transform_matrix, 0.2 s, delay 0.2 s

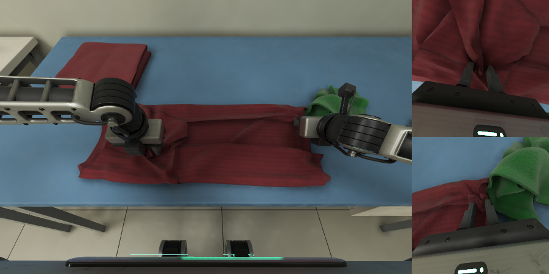R 449 -283 833, 69 0 -72, -1 -100 0, 22. L 357 149 833, 14 0 -99, -1 -100 0, 30. Base. Head 0 56. Camera 112 0 1261, 56 0 -83, 0 -100 0
right matrix: 0.719 -0.006 0.695 0.449 -0.004 -1.000 -0.005 -0.283 0.695 0.001 -0.719 0.833; gripper: 0.022
left matrix: 0.991 -0.010 0.136 0.357 -0.010 -1.000 -0.001 0.149 0.136 -0.001 -0.991 0.833; gripper: 0.030
base: 0.000 0.000 0.000
head: 0.001 0.979

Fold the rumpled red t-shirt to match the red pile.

right matrix: 0.719 -0.007 0.695 0.424 -0.005 -1.000 -0.005 -0.275 0.695 0.001 -0.719 0.867
left matrix: 0.991 -0.009 0.136 0.352 -0.009 -1.000 -0.001 0.150 0.136 0.000 -0.991 0.865
